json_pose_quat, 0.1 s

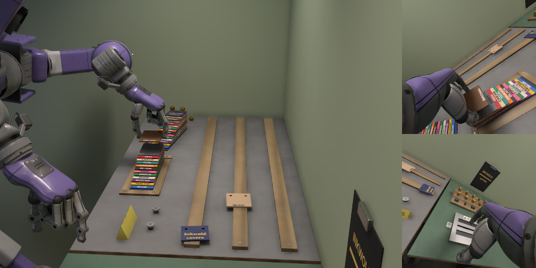R 413 -405 123, 0 0 -100, 96 -28 0, 49, tips 15 3 125, 15 90 125, 6 44 74, -10 40 66. L 473 139 93, 2 0 -100, -100 -1 -2, 34, tips 15 -14 124, 15 -82 126, 6 -44 64, -10 -42 56. Base. Camera 706 -1086 558, -7 93 -35, 100 8 0
{"right": {"position": [0.413, -0.405, 0.123], "rotation": [0.000, 0.800, 0.600, 0.001], "gripper": 0.049, "thumb": [0.015, 0.003, 0.125], "index": [0.015, 0.090, 0.125], "middle": [0.006, 0.044, 0.074], "ring": [-0.010, 0.040, 0.066]}, "left": {"position": [0.473, 0.139, 0.093], "rotation": [0.007, -0.709, 0.705, -0.009], "gripper": 0.034, "thumb": [0.015, -0.014, 0.124], "index": [0.015, -0.082, 0.126], "middle": [0.006, -0.044, 0.064], "ring": [-0.010, -0.042, 0.056]}, "base": [0.000, 0.000, 0.000]}

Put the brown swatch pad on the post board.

{"right": {"thumb": [0.015, 0.002, 0.125], "middle": [0.007, 0.043, 0.074], "ring": [-0.010, 0.040, 0.065]}, "left": {"position": [0.473, 0.139, 0.090], "rotation": [0.006, -0.708, 0.706, -0.007], "gripper": 0.019, "thumb": [0.016, -0.028, 0.123], "index": [0.016, -0.068, 0.124], "middle": [0.006, -0.045, 0.063], "ring": [-0.010, -0.043, 0.056]}}
